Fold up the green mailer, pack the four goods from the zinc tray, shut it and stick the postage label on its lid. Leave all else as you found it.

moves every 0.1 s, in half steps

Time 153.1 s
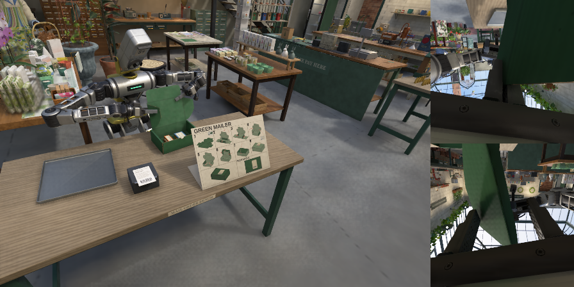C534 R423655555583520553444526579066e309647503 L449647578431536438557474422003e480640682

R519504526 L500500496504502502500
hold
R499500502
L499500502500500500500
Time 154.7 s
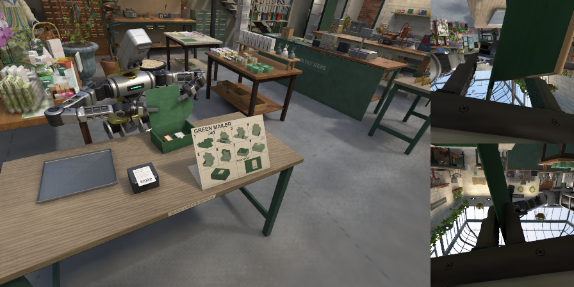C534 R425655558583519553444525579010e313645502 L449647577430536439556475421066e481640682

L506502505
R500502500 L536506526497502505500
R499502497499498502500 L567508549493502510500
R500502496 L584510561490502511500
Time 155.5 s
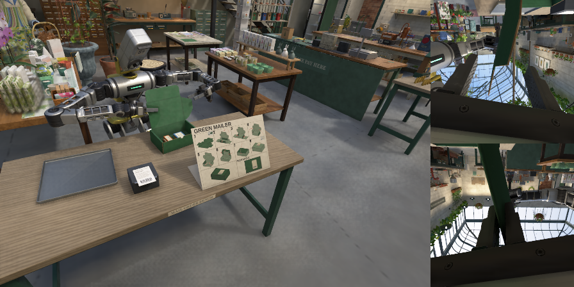C534 R425655558582519553443526578010e313646502 L474650596425522438556474422066e476642690

R503500493503500504500 L511530547504528500500
R503500493503500504500 L489534541508532497500
R503500493503500504500 L479532535510532498500
R503500493505500504500 L469520510509522500500
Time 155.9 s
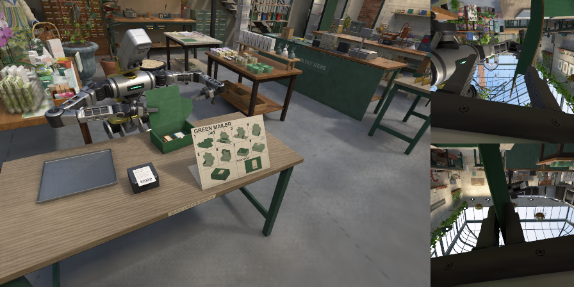C534 R426655556582520554442523578010e313647502 L474657606413525457539478410066e478644687

R503500493505502504500 L465506479506510501500
R505500494505502504500 L475496464507502503500
R506500492506500505500 L492492456506496505500
R507500490510500507500 L510490454508494506500
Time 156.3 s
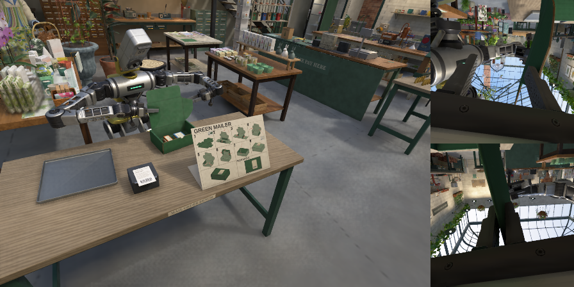C534 R427655555581520555442517579010e314648502 L469657599411525461536483408066e480645682

R507500490510500507500 L525488452509494509500
R507500490509500509500 L526490448509492509500e517500455
R506500492511498510500 L524492445511488510500e516494457
R505500494513496510500 L520494443511488510500e513496458
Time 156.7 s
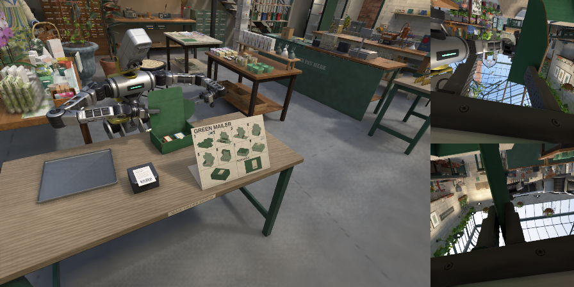C534 R429654552581520555443508582010e315648502 L474655589412522458542493409066e484645673

R505500494514496509500 L514496442511488510500e509506462
R507502494514494509500 L503500442513486510500e505506469
R508502493513494510500 L489504444514486509500e504504478
R508502493515496511500 L479506446514486509500e503502484
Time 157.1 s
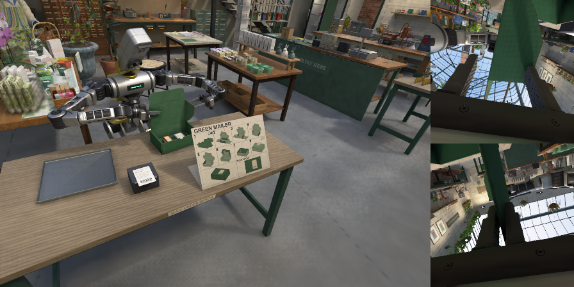C534 R430654549579521557442496582010e317649501 L474655576415521452550504413066e485646665

R509504491516496512500 L472506452515486509500e502500490
R512504488518496513500 L473506459519486511500
R514506484522498515500 L480508462522490515500
R517510482526498519500 L496512467525494518500
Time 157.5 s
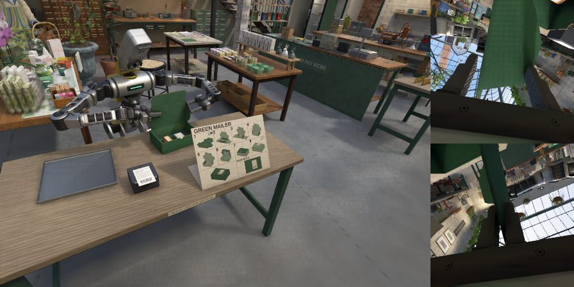C534 R433655546577520561442480579010e320650501 L469656567418520447557521420066e486646663

R519512478530500521500 L509516471528498520500
R522514477532500522500 L516518475530500521500
R522518477532500522500 L517520477529500522500
R519520478532500522500 L515522478529500522500
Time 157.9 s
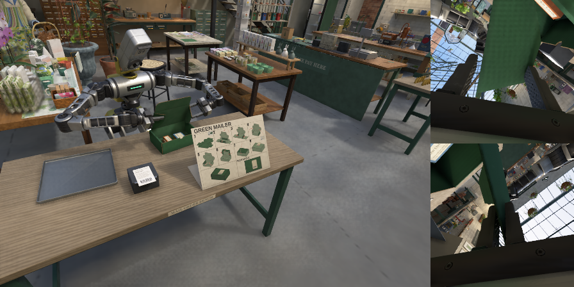C534 R437658541573519565448454572010e325652501 L472660561415519450553546428066e486647653

R519522478530500521500 L515526478529500522500
R518524480530500521500 L514528480529502522500
R518524480531500519500 L513528482530502521500
R516526481533500520500 L510530483530500521500
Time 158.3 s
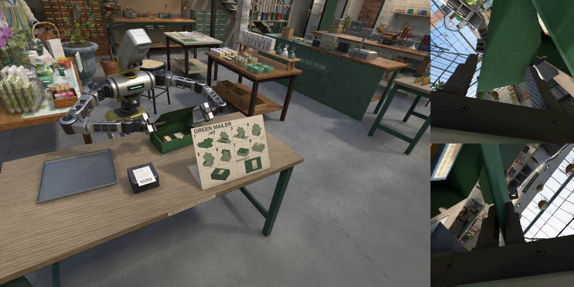C534 R440662536570516569457431559010e330655501 L476666557412515454543569441066e486649643

R515526483529500518500 L515526487528500520500
R511516492519500511500 L540508508516500512500
R504506497 L565484526504500502500
L559468525494504484500
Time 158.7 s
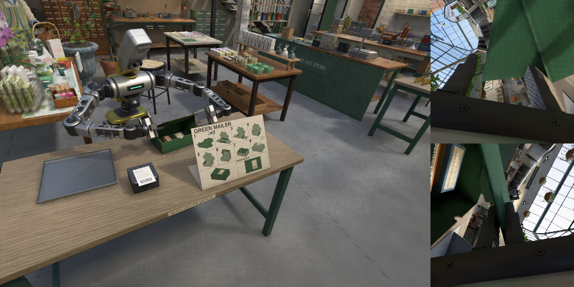C534 R442666534569513571465420549010e333657501 L484667558411513456536579451066e484650635

L535460510487510465500
L516452499484514453500
L508450493483516448500
L507450490483516448500
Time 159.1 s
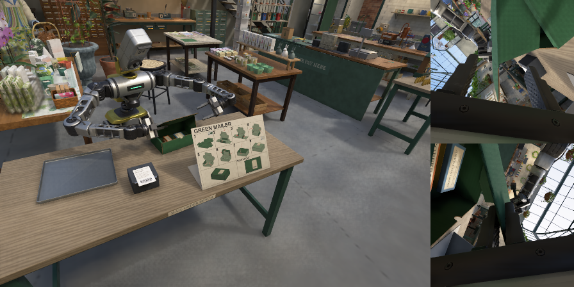C534 R442666534569513571465420549010e333657501 L489658559415536461553559439066e484639630

L508450488483516448500
L508450488483516448500
L506450487482516449500
L494458480484514455500
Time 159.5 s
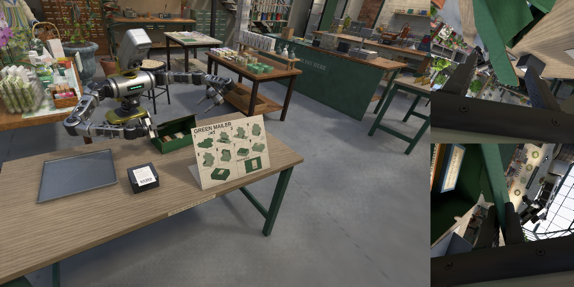C534 R442666534569513571465420549010e333657501 L491647556430561464562528426066e482626629

L477468469487510463500
L452482456490508473500
L431492445495506482500e491476496
L420496440495504487500
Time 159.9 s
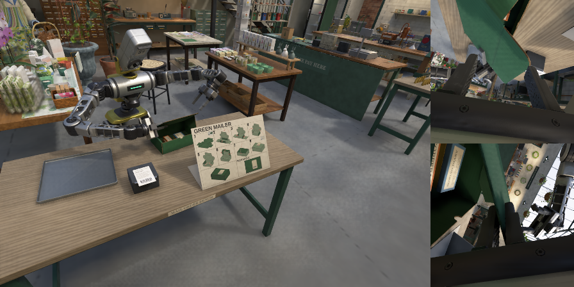C534 R442666534569513571465420549010e333657501 L481642547442573464560509421066e481620629

L418498440494502489500
L420498440496502489500
L425498443496504489500
L453500465
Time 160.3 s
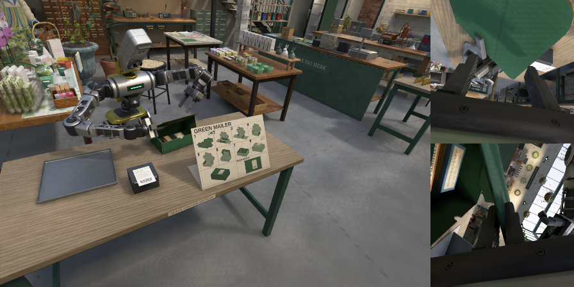C534 R442666534569513571465420549010e333657501 L464642535448577463559501419066e478617624

L484500488
R502500501
hold
L501502498500500500460
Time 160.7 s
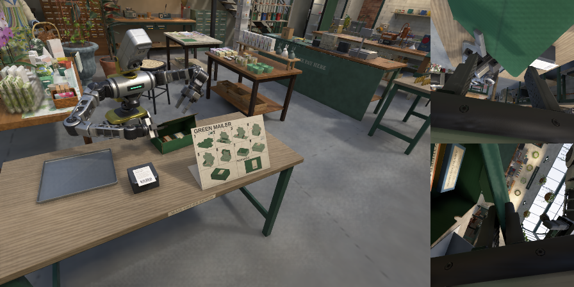C534 R442666534569513571465420549010e333657501 L462642533448577462559500419066e477616623

L503514493500498500460
L508526484500496500460
R501502498503500499500 L514536475500496500467
R501502498504500500500 L517540473
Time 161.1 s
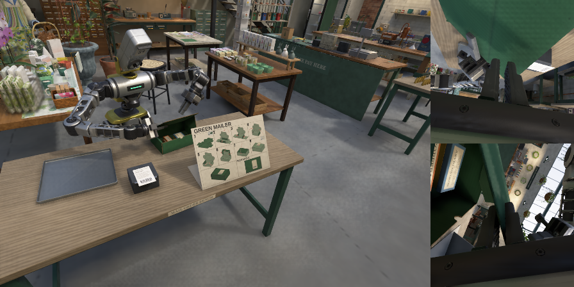C534 R442666534569513571465420549010e333657501 L463647530449577461560500420000e477619620

R501504498506500501500 L520548472
R503502499 L519552474
R502500501503500499500 L515560483505500503500
L507564494508498506500
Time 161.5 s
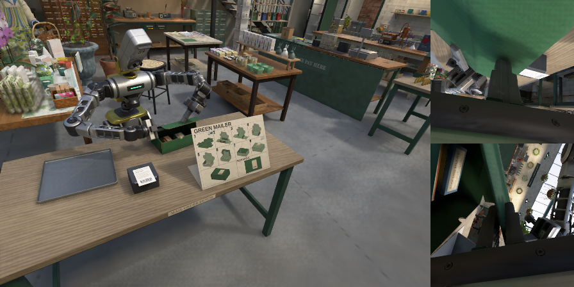C534 R443667533570513571468417546010e333657501 L467657525448576462560502420000e475624614

R499494502500498496500 L497560507512498508500
R499494502500496496500 L488552521515500509500
R501496498504498497500 L480546528514500509500
R504502495508500502500 L478542527512500508500
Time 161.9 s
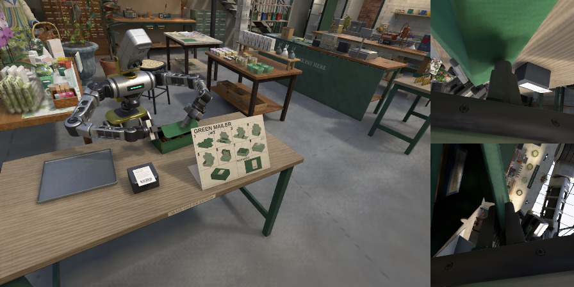C534 R443668533568513572469416544010e334658501 L465666528443575468560512421000e476629615

R509510491516502508500 L484540519509502504500
R510518487523502513500 L492540507505502503500
R512526484527504517500 L500542496
R511528485529504518500 L508534488503502499500
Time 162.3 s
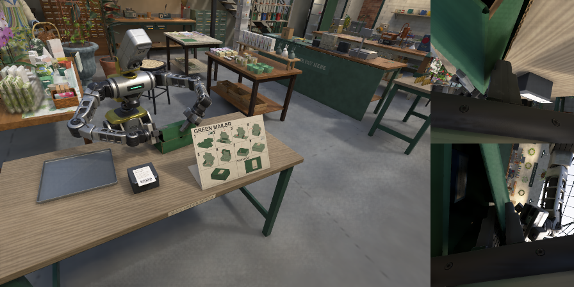C534 R444672532566509575478408532010e337660502 L464674529441575471560516422000e477633615

R510520489519504511500 L512496484501502494500
L513454486497502488500
L505438504495502478500
L496450522497502472500
